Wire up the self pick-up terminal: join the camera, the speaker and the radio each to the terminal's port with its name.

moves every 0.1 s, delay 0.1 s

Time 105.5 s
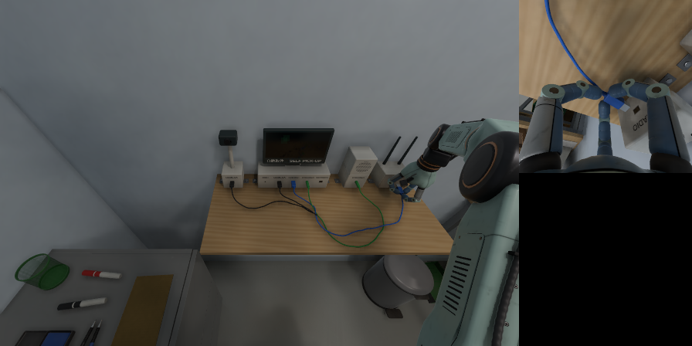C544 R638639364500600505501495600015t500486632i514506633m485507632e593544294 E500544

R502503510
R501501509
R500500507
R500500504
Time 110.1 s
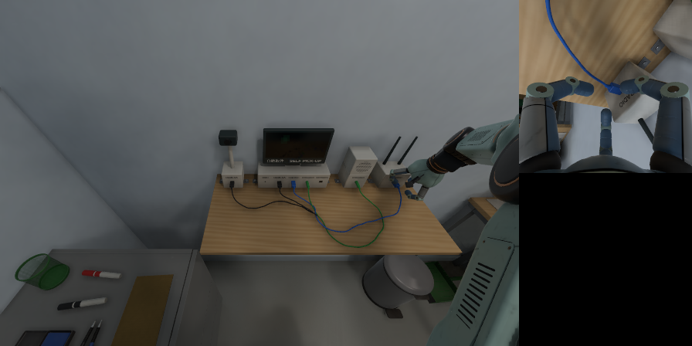C544 R639631367500595530499470595049t500471632i528516634m469519634e590534285 E500544

R500468473489501500500
R500467472488501500500
R500467473488501500500
R500469474489501500500
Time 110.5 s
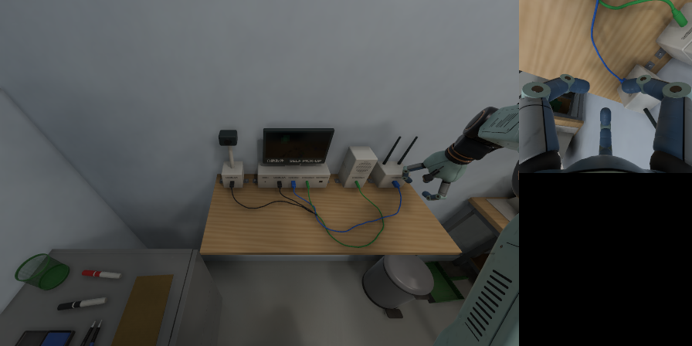C544 R639617355500599516500484599051t500467633i529517634m471517634e587528279 E500544

R501471476490501500500
R501478481492500500500
R500486488494500500500
R500493494
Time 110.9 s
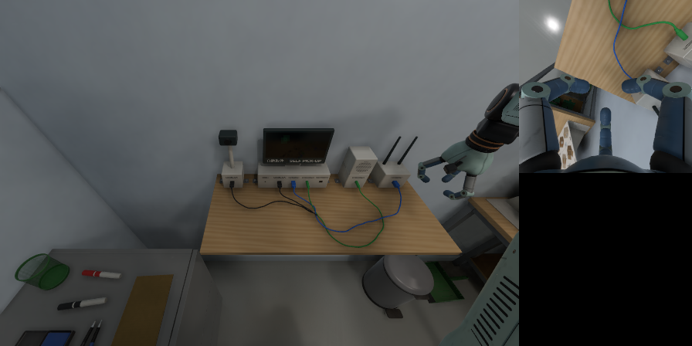C544 R639605344500600503501497600051t500467633i529517634m471517634e585525276 E500544

hold
hold
hold
hold
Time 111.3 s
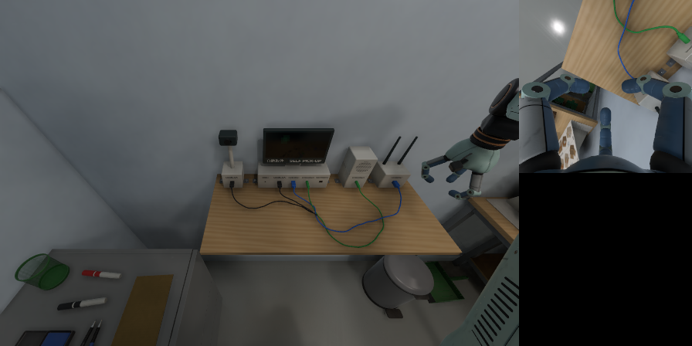C544 R639603343500600500501500600051t500467633i529517634m471517634e585525276 E500544

hold
hold
hold
hold
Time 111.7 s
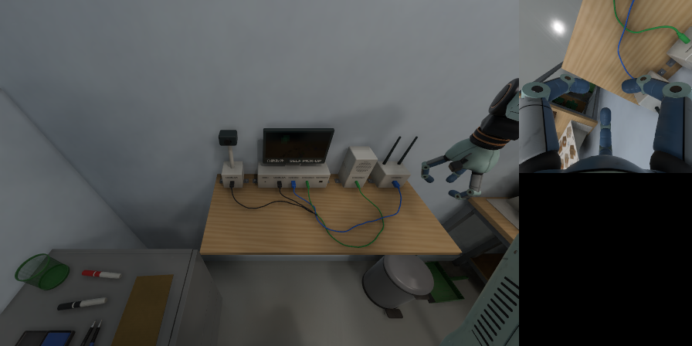C544 R639603343500600500501500600051t500467633i529517634m471517634e585525276 E500544

hold
hold
hold
hold
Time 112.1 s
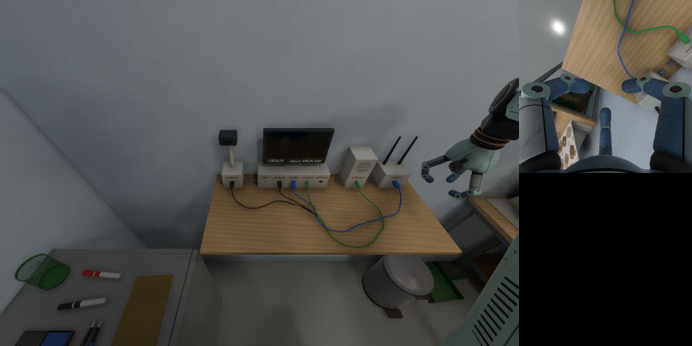C544 R639603343500600500501500600051t500467633i529517634m471517634e585525276 E500544

done
